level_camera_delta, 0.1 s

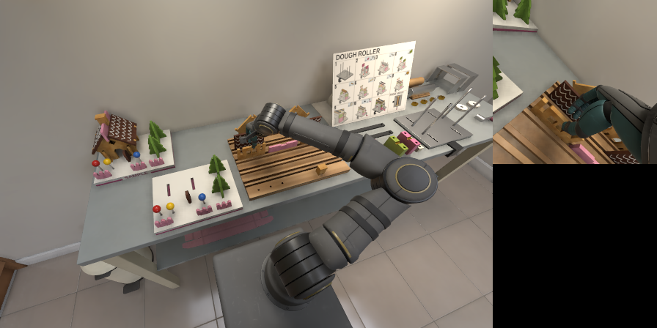R 21 514 501, 0 100 0, -31 0 95, 16, tips 13 25 105, 18 54 105, 4 54 105. Base. Head -18 52. Camera 1473, 0 79 62, 100 0 0

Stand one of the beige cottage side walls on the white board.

R497514500500500500499t500500500i500500500m500500500 B500500500
